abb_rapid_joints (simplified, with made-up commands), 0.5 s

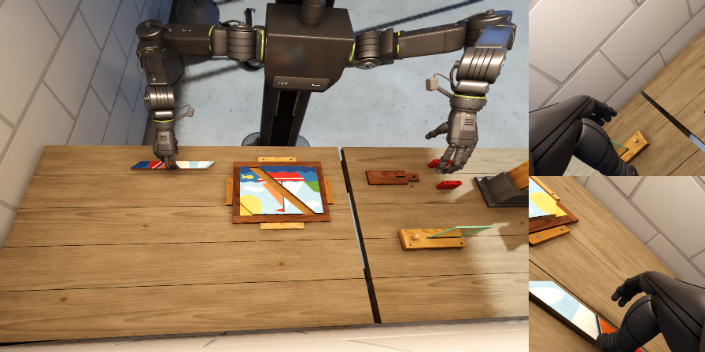R joints 117 109 -118 128 68 -58 24, 389 -419 61, -1 1 -100, 100 1 -1, 47, tips 13 10 105, 20 69 105, 5 69 105, -8 34 55, -18 33 50. L joints 151 58 -126 106 -82 72 -137, 501 278 312, 0 0 -100, -100 0 0, 81, tips 13 10 103, 18 -89 104, 3 -90 105, -11 -90 102, -24 -88 86. Torso joints 613. Base. Camera 863 -179 826, -48 6 -87, 0 100 7
T_ROB_R: MoveAbsJ [116.9,108.9,-118.3,127.5,68.3,-58.5,23.9], v10, fine, tool0;
T_ROB_R: g_MoveTo 46.5;
T_ROB_R: Set_thumb [12.6,9.9,104.5];
T_ROB_R: Set_index [19.6,69.0,105.4];
T_ROB_R: Set_middle [5.1,69.0,105.1];
T_ROB_R: Set_ring [-8.0,34.2,55.3];
T_ROB_R: Set_little [-17.9,32.9,50.2];
T_ROB_L: MoveAbsJ [150.7,58.5,-125.6,106.4,-82.1,72.4,-137.1], v10, fine, tool0;
T_ROB_L: g_MoveTo 80.6;
T_ROB_L: Set_thumb [12.7,10.4,103.3];
T_ROB_L: Set_index [17.7,-89.0,104.3];
T_ROB_L: Set_middle [3.4,-89.5,105.2];
T_ROB_L: Set_ring [-10.5,-90.1,102.1];
T_ROB_L: Set_little [-23.7,-87.9,85.7];
Set_torso [613.3];
Set_base [0.0,0.0,0.0];

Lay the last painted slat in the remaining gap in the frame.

T_ROB_R: MoveAbsJ [114.8,110.7,-119.4,124.5,69.1,-54.1,17.2], v60, fine, tool0;
T_ROB_R: g_MoveTo 46.9;
T_ROB_R: Set_thumb [12.4,9.6,104.5];
T_ROB_R: Set_index [19.6,69.2,105.4];
T_ROB_R: Set_middle [5.1,68.5,105.3];
T_ROB_R: Set_little [-17.8,33.0,50.2];
Set_base [-0.1,0.1,0.0];
